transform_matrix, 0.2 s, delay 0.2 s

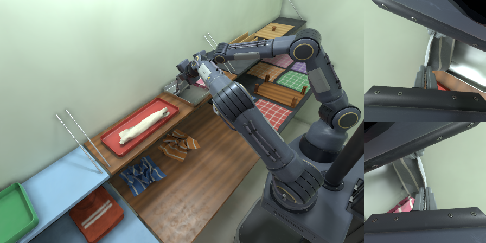R 724 -30 474, 81 8 -58, 58 -15 80, 4. L 726 55 475, 81 -12 -58, -59 -13 -80, 3. Base. Camera 50 659 1013, 55 -48 -69, -72 -69 -10
right matrix: 0.020 0.585 0.811 0.724 0.985 -0.151 0.084 -0.030 0.172 0.797 -0.579 0.474; gripper: 0.004
left matrix: -0.022 -0.588 0.808 0.726 -0.984 -0.128 -0.120 0.055 0.174 -0.798 -0.576 0.475; gripper: 0.003
base: 0.000 0.000 0.000

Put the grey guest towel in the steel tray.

right matrix: 0.000 0.646 0.763 0.700 0.985 -0.131 0.112 -0.031 0.172 0.752 -0.637 0.451
left matrix: -0.002 -0.645 0.764 0.700 -0.985 -0.132 -0.113 0.054 0.174 -0.753 -0.635 0.453
